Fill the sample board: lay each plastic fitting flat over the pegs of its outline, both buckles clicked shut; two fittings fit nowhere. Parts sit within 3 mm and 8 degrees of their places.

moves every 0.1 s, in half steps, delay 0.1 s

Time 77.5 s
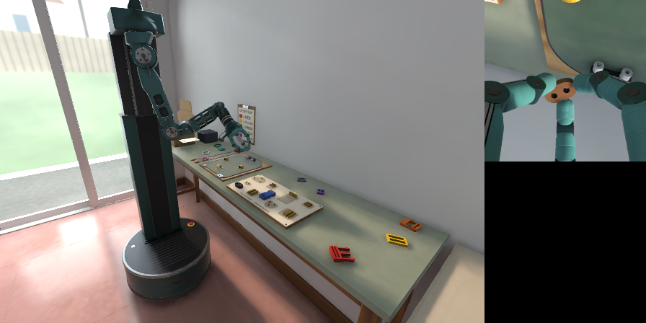C521 R506587519552585501490504599021t500481652i516509652m484509652e415563521

R512500377503540529500m504496498
R510506377505540536500m504496498
R507512376508540542500m504496498
R506520379509538543500m504496498
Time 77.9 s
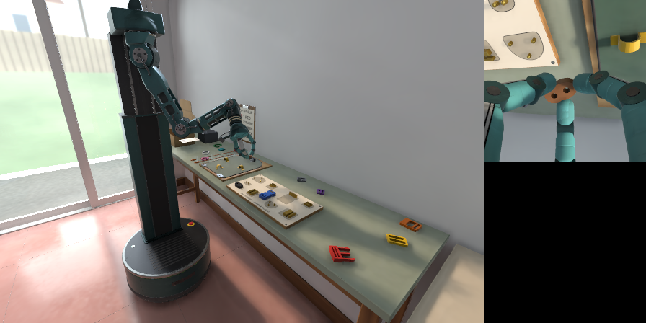C521 R508589493528596494518501598021t500481652i516509652m484509652e433556515

R504528387512534544500m504495498
R500536412509526536500m504495498
R498540441507518524500m504495498
R496534472504508514500i497498499m504495498
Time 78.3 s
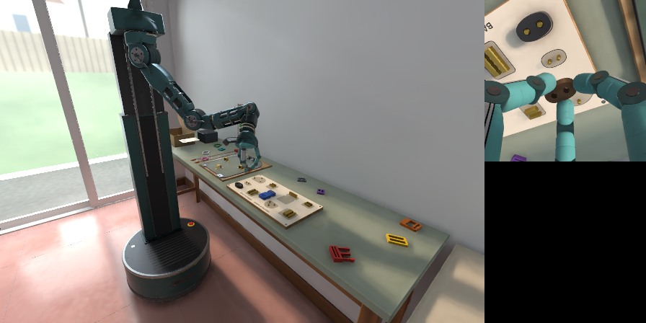C521 R508597473500600498538501593021t500481652i516509652m484509652e449545505

R498514492m505495498
Rm505495498
R500500500499500498500m504495497
R500502500m504495497
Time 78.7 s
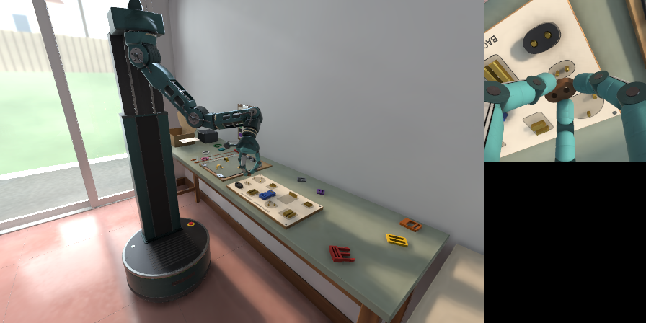C521 R507598473499600498538502592021t500481652i516509652m484509652e450544504

R500510500m504495497
R499520503499498498500t500505498m504495498
R499528503m504495498
R498530501501498497500m504495498
